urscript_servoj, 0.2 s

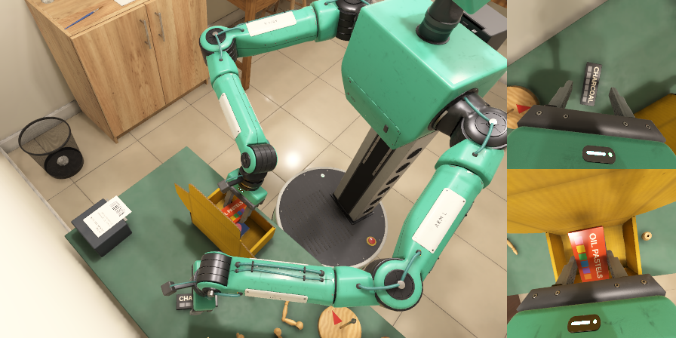R joints 80 17 -95 99 -121 75 68, 592 35 131, 34 11 -93, 31 -95 1, 56. L joints 71 26 -78 63 69 -69 -166, 788 184 83, 26 -11 -96, -39 -92 1, 72. Torso joints 683. Base. Camera 810 404 1034, -31 -44 -84, -87 48 7
servoj([1.3957, 0.3007, -1.6642, 1.7318, -2.1112, 1.3146, 1.1955]) # right
rq_move(126) # right
servoj([1.2340, 0.4500, -1.3620, 1.0925, 1.2122, -1.2017, -2.9041]) # left
rq_move(88) # left
set_torso([0.683])
set_base([0.000, 0.000, 0.0000])

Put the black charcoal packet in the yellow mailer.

servoj([1.3732, 0.2958, -1.6758, 1.7114, -2.1335, 1.2949, 1.1917]) # right
rq_move(133) # right
servoj([1.2177, 0.4267, -1.3632, 1.0482, 1.2065, -1.1784, -2.9224]) # left
set_base([0.000, 0.000, -0.0003])
